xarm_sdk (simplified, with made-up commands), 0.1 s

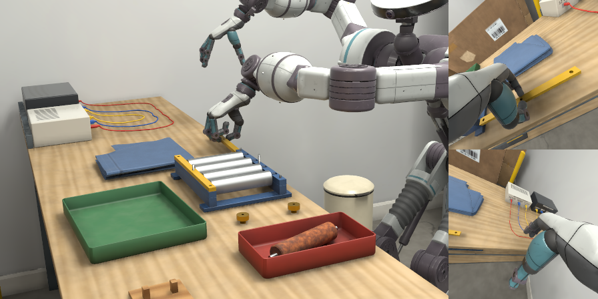R 362 -651 235, 0 0 -100, 71 -70 0, 119, tips 21 -14 152, 30 130 154, 6 130 155. L 599 -375 32, 1 0 -100, -94 33 -1, 4, tips 24 -40 133, 27 -73 135, 8 -54 84. Base. Camera 1782 1116 575, -60 -75 -29, -77 63 -4
right.set_servo_cartesian([362.0, -651.1, 235.4, -179.7, -0.1, 45.3])
right.set_gripper_position(850)
right.move_thumb(21.3, -13.6, 151.9)
right.move_index(29.9, 129.6, 153.6)
right.move_middle(5.8, 130.3, 154.5)
left.set_servo_cartesian([598.9, -374.6, 31.8, -179.5, 0.5, -109.4])
left.set_gripper_position(25)
left.move_thumb(23.8, -39.6, 133.0)
left.move_index(26.8, -73.2, 135.2)
left.move_middle(8.5, -53.7, 84.4)
base.move(0.0, 0.0, 0.0)

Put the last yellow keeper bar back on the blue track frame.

right.set_servo_cartesian([361.4, -650.9, 235.8, -179.8, -0.1, 45.3])
right.move_thumb(21.2, -13.5, 151.9)
left.set_servo_cartesian([603.0, -365.6, 82.8, -179.5, 0.6, -109.4])
left.set_gripper_position(0)
left.move_thumb(25.0, -45.5, 131.0)
left.move_index(27.8, -67.3, 133.0)
left.move_middle(8.5, -53.7, 80.4)
base.move(-0.1, 0.0, 0.0)
